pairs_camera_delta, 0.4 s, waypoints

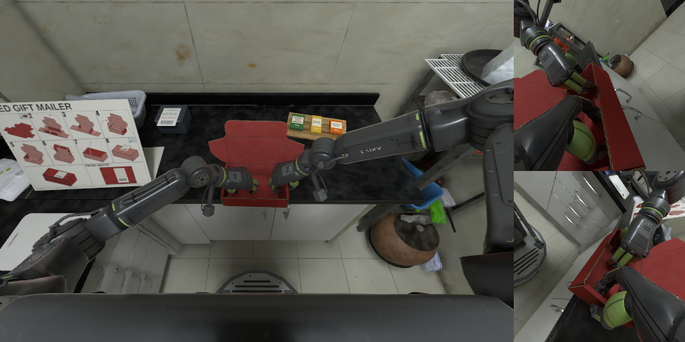R 97 60 672, 16 43 89, -99 7 14, 19, tips 16 34 123, 23 68 125, 7 68 125, -10 42 60, -22 40 54. L -49 69 687, 1 35 94, -99 14 -4, 41, tips 15 -19 124, 24 -75 125, 6 -75 125, -10 -40 66, -21 -39 59. Base. Head 0 55. Camera 1415, 0 -57 -82

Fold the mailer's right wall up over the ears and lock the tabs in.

R: position x=+3 y=-3 z=-2 rotation rx=+0.4 ry=-9.2 rz=+6.9 grip=-18 thumb thumb_x=+2 thumb_y=+23 thumb_z=-9 index index_x=-2 index_y=-16 index_z=-4 middle middle_x=-2 middle_y=-17 middle_z=-6 ring ring_x=+0 ring_y=+0 ring_z=-1 little little_x=+1 little_y=+1 little_z=-1 | L: position x=-1 y=+8 z=+9 rotation rx=-0.4 ry=+0.7 rz=-0.2 grip=-1 thumb thumb_x=+3 thumb_y=+0 thumb_z=+0 ring ring_x=+0 ring_y=+0 ring_z=+0 little little_x=+0 little_y=+0 little_z=+0 | base forward=+0 left=+0 turn_left=+0.0
